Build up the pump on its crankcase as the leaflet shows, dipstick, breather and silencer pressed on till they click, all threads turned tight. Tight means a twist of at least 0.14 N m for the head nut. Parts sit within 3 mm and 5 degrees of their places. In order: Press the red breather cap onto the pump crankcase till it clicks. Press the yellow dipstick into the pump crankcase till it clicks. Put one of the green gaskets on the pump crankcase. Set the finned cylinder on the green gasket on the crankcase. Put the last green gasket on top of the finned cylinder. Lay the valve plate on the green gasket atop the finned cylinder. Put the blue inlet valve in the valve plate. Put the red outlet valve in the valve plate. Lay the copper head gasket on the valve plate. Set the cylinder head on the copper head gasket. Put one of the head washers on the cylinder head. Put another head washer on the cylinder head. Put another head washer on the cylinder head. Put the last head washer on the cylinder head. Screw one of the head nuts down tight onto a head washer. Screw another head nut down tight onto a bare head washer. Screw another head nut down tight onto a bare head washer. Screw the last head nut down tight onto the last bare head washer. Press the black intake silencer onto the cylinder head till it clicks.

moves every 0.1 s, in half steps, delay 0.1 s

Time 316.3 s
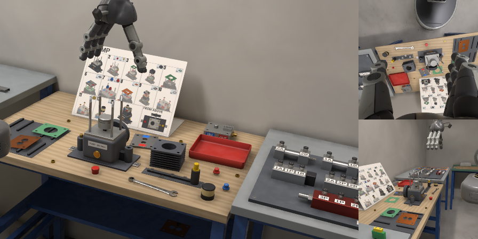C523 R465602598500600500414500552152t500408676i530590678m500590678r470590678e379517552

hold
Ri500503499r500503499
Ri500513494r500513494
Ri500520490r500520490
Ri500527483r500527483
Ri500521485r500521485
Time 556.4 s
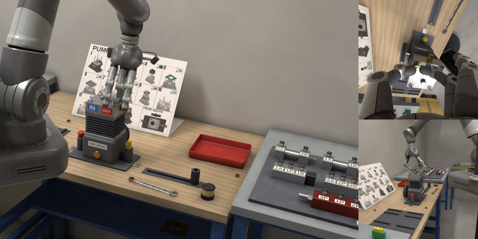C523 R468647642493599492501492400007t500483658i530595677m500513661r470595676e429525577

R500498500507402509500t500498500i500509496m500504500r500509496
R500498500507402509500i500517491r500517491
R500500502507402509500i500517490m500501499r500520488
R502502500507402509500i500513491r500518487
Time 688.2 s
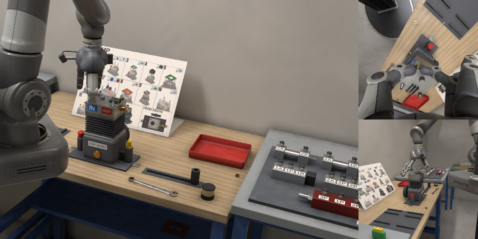C523 R443649634500600500477500597007t500483658i530615665m500514660r470614666e423519559

Rt500508496i500502498m500486493r500498502
hold
Rt500509495m500485492r500498501
hold
Rt500506497i500503498m500491495r500501500
Rt500501500i500501499m500499500
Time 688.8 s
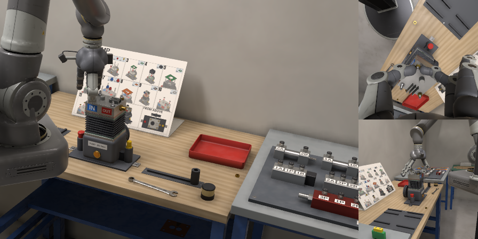C523 R443649634500600500477500597007t500483658i530612667m500514660r470611667e423519559

Rt500498500m500501500
Rt500497500m500503500
Rt500495500m500505500
Rt500495500i500503498m500506500r500502498
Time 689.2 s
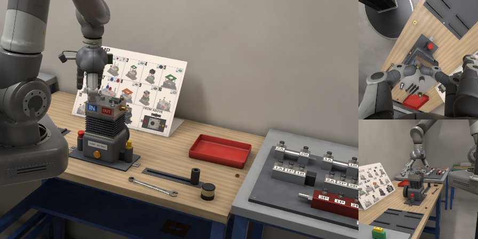C523 R443649634500600500477500597011t500481658i530613667m500515660r470613667e423519559

Rt500497500i500507495m500504500r500507495
Ri500509493r500508493
Ri500507494r500508493
Ri500505496r500506495
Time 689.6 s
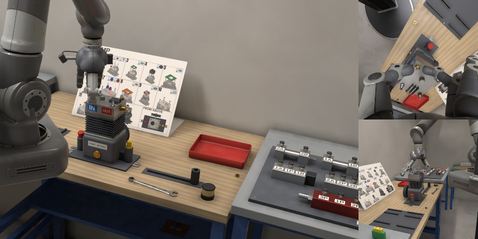C523 R443649634500600500477500597019t500478658i530621661m500520660r470619662e423519559

Ri500503497
Rr500502498
hold
hold
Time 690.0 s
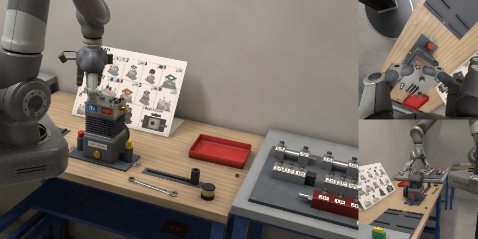C523 R443649634500600500477500597019t500477658i530624658m500520660r470624658e423519559

R500500498500498500500t500501500m500499500
R500500498500490500500
R500498500500456500500
R500498500500428500500
